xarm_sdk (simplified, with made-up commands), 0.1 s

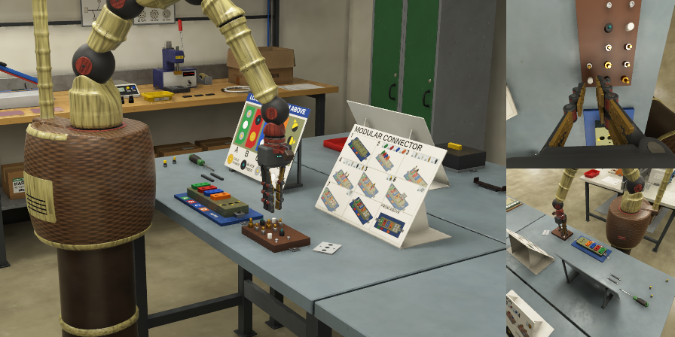R 297 -507 81, 0 1 -100, -97 26 0, 21. Base. Camera -1178 -1857 725, 69 67 -26, 70 -72 0
arm.set_servo_cartesian([297.1, -506.9, 81.3, 179.8, 0.3, -105.1])
arm.set_gripper_position(133)
base.move(0.0, 0.0, 0.0)

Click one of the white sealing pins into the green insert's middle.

arm.set_servo_cartesian([298.0, -507.8, 71.6, 179.8, 0.3, -105.2])
